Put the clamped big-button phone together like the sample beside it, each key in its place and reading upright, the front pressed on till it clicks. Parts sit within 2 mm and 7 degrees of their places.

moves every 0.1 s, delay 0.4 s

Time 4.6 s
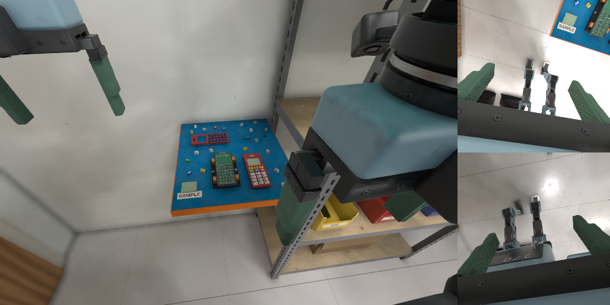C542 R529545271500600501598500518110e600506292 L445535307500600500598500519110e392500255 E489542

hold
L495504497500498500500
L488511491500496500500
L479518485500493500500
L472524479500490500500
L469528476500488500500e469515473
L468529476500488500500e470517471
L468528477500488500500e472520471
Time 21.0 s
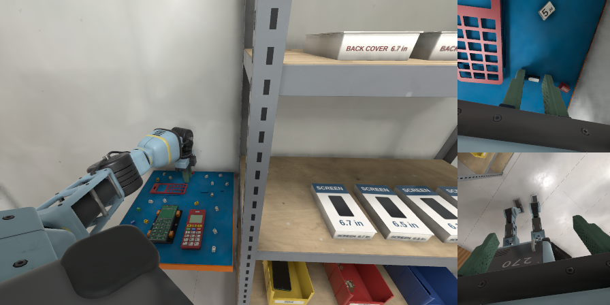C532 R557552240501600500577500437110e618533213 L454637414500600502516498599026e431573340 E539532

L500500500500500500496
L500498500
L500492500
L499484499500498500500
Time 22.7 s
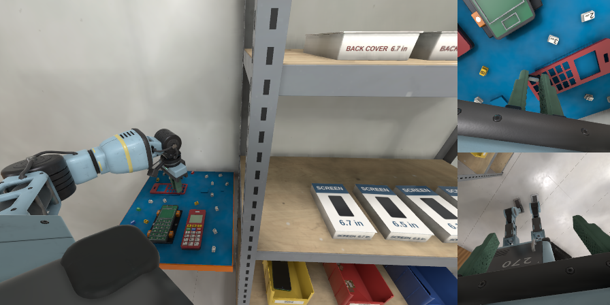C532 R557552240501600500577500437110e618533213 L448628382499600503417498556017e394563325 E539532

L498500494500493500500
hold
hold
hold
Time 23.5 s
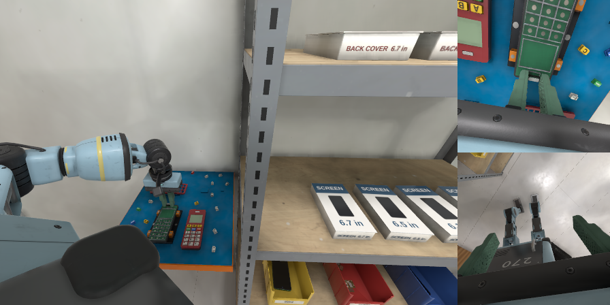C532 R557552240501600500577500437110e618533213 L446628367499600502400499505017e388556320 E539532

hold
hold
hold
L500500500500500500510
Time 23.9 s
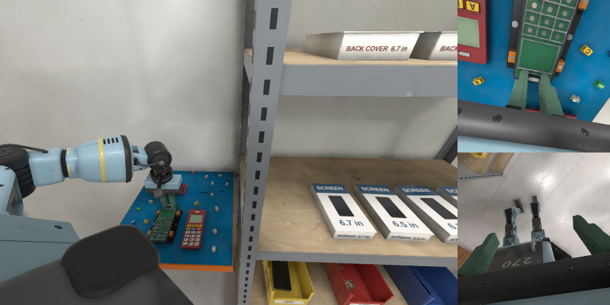C532 R557552240501600500577500437110e618533213 L446630368499600502400499505017e388557321 E539532

L500500500500500500509
hold
hold
L500496500
L500490500
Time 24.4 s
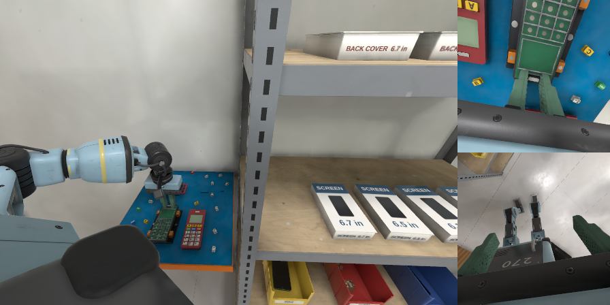C532 R557552240501600500577500437110e618533213 L446630368499600502400499505026e388557321 E539532

L497489506500506500500
L490494517500517500500
L483499528499527500500
L479500536499534500500
L477500539500538500500
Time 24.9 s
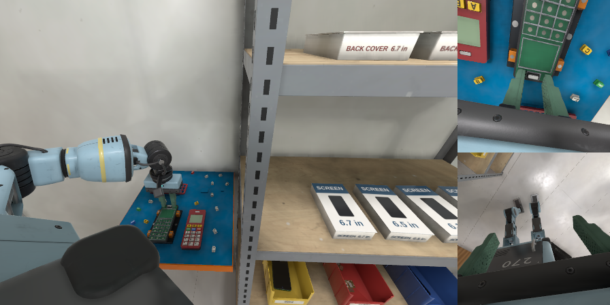C532 R557552240501600500577500437110e618533213 L446628368499600502400499506026e388556320 E539532

L477500539501540500500
L477500539501539501500
L477501538500538501500
L478502536500536500500
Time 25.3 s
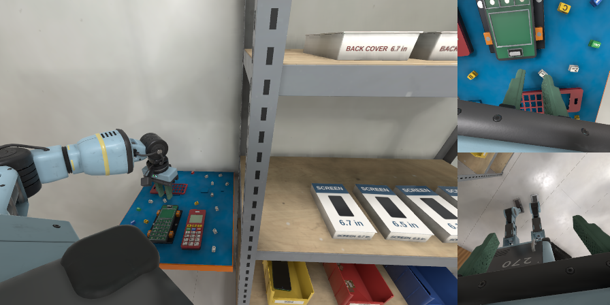C532 R557552240501600500577500437110e618533213 L438627381499600501412499547026e391560323 E539532

L479502536501535500500
L481505533501532501500
L484513528501528501500
L487516522501522501500
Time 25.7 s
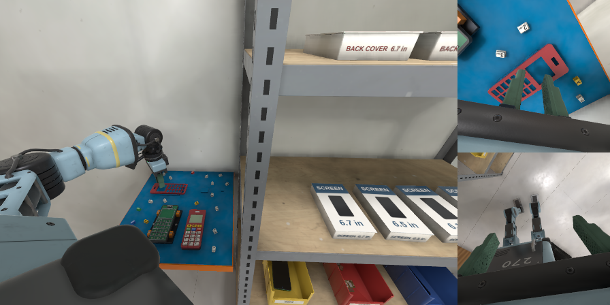C532 R557552240501600500577500437110e618533213 L428627398500600501452499588026e399566328 E539532

L493510512501512501500
hold
hold
hold
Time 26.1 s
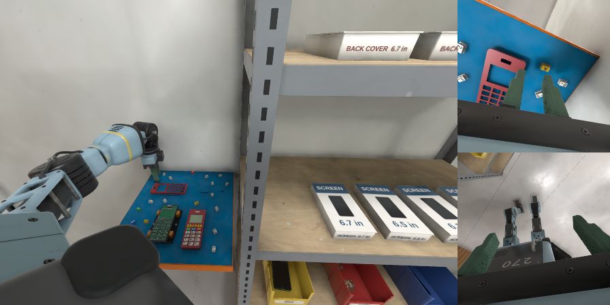C532 R557552240501600500577500437110e618533213 L420631411501600501495499600026e413570335 E539532

L500505501500500500497
L500510501
L501509500
L500506499
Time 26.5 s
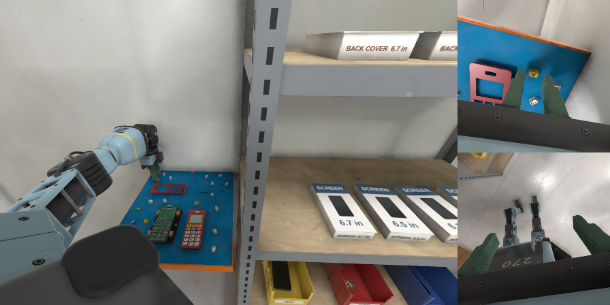C532 R557552240501600500577500437110e618533214 L419632413500600502502498600026e414570335 E539532

hold
hold
hold
L500501500
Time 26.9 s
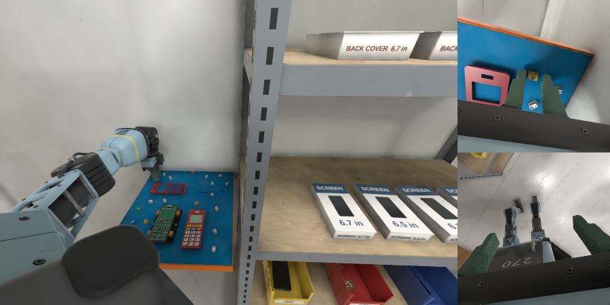C532 R557552240501600500577500437110e618533213 L419635413500600501502499600023e415571335 E539532

hold
hold
hold
L500500500500500500487
hold
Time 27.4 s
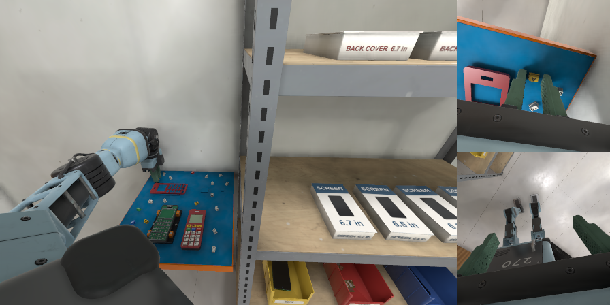C532 R557552240501600500577500437110e618533213 L419636413500600502502498600023e415572335 E539532

hold
hold
L500496500
L500488500500500500497
L502481495500496500500
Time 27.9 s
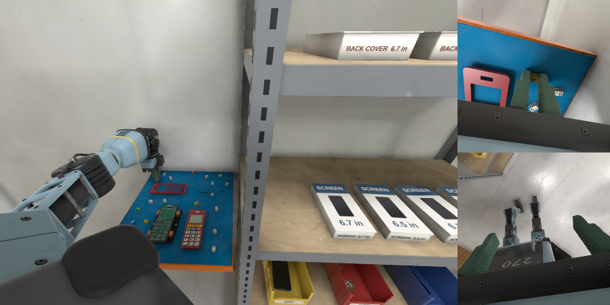C532 R557552240501600500577500437110e618533213 L419636413500600502502498600013e415572336 E539532

L505478485500489500500
L508479476500482500500
L512488467500475500500
L515497460500470499500
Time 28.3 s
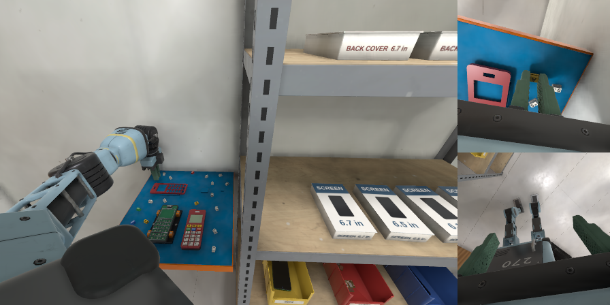C532 R557552240501600500577500437110e618533213 L419631412500600502500498600013e412570334 E539532

L516500455499467499500
L517500452499465499500
L519501450499464499500
L519501448499462499500
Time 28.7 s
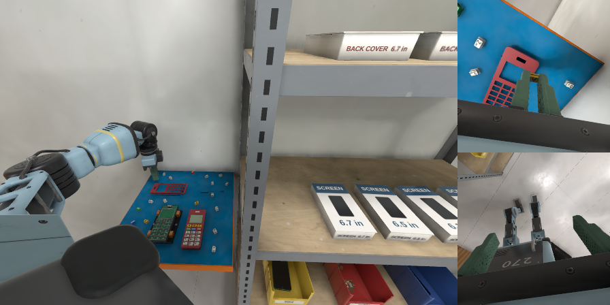C532 R557552240501600500577500437110e618533213 L424626398499600502465497594013e396564326 E539532

L519500448499461499500
L519500449499462500500
L518500452499464500500e492485490
L515501460500470499500e493491491
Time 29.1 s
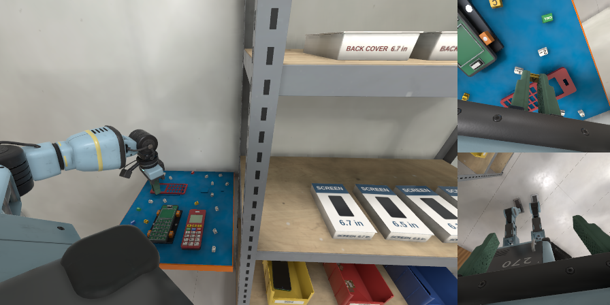C532 R557552240501600500577499437110e618533213 L432626377499600502422498562013e386552318 E539532

L511500471500478499500
L506500485499488500500
hold
hold
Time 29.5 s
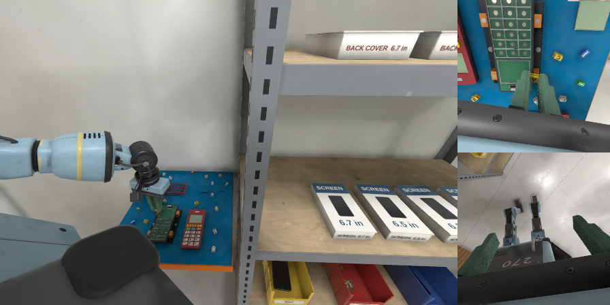C532 R556552240501600500577499437110e618533214 L439626356499600501401498515013e381545314 E539532

hold
L500505501
L500510501
L500510500
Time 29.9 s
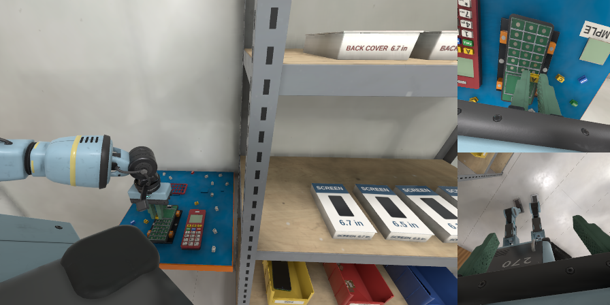C532 R556552240501600500577499437110e618533213 L441626352498600500400498504013e381545313 E539532

L500506500
L500503501
hold
hold
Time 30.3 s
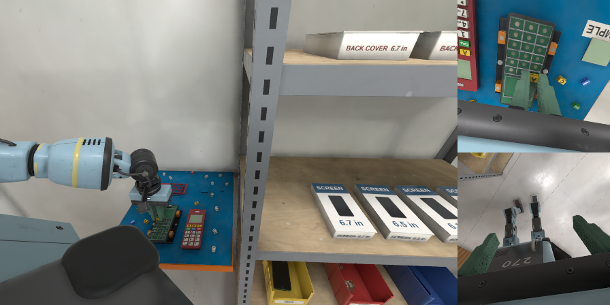C532 R556552240501600500577500437110e618533213 L441629353498600500400498504013e382546314 E539532

hold
L500500501501500500510
hold
hold
hold
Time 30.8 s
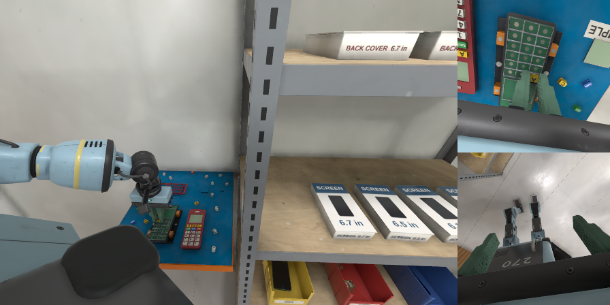C532 R556552240501600500577500437110e618533214 L441630353498600500400498504013e382546314 E539532

L500496499
L500490499
L495489503500502500500
L486494508500505500500
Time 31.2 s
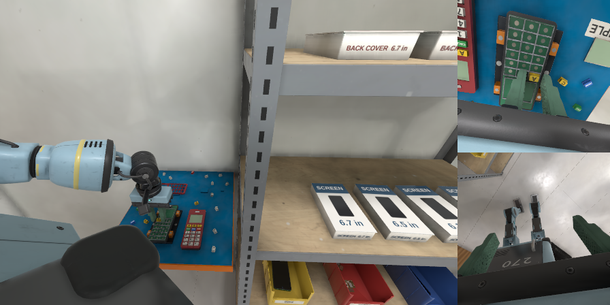C532 R556552240501600500577500437110e618533213 L441630353499600501400498504023e382546314 E539532

L476499514500508500500
L468501520499511500500
L463501523499513500500
L462503523500513500500
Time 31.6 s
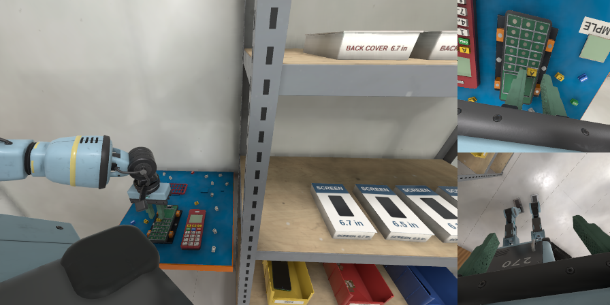C532 R556552240501600500577500437110e618533214 L438626354498600501400498508023e381543313 E539532

L466508520501512500500
L472516516500509500500
L482516510500506500500
L493509505
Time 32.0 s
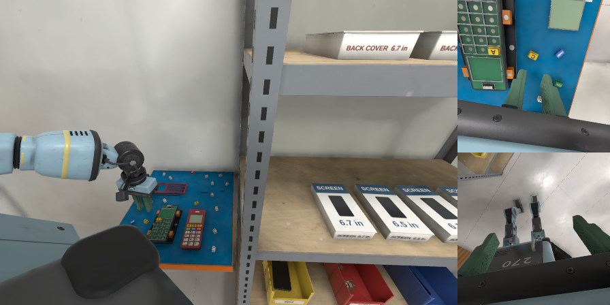C532 R556552240501600500577500437110e618533213 L425627363499600500403499523023e380540310 E539532

hold
hold
hold
L500505500
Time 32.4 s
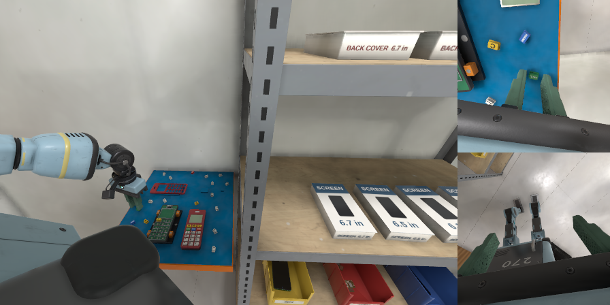C532 R556552240501600500577500437110e618533213 L415632369499600501406499535023e380541311 E539532

L500509500
L501509500
L501505500
L500502500
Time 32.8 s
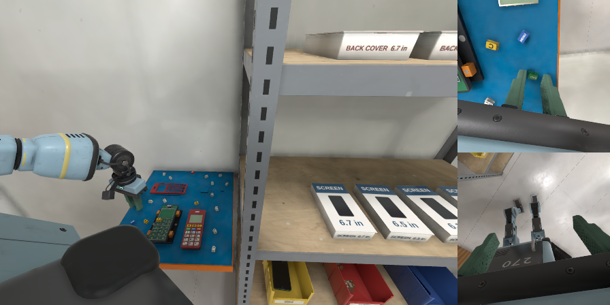C532 R556552240501600500577500437110e618533214 L415633369499600501406499535023e380541311 E539532

hold
hold
L500500500500500500488
hold
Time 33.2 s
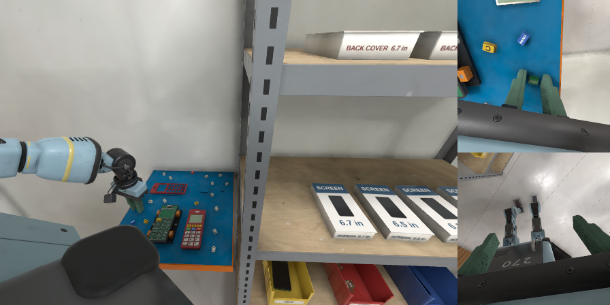C532 R556552240501600500577500437110e618533213 L415636369499600501406499535023e380542312 E539532

hold
L500500500500500500497
L500496500
L500488500
L505480497500499500500
L513475490500496500500
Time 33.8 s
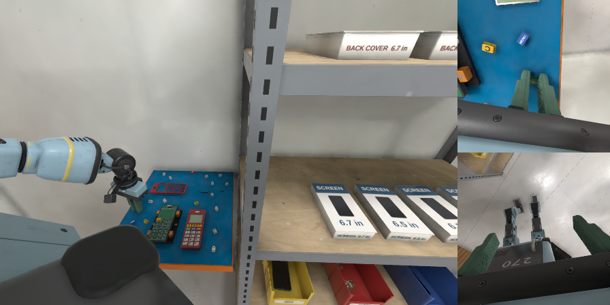C532 R556552240501600500577500437110e618533213 L415636369499600501406499535013e380542312 E539532

L523479482500492500500
L532490475500489500500
L536499471499487500500e500504501
L538501471499487500500e502510505
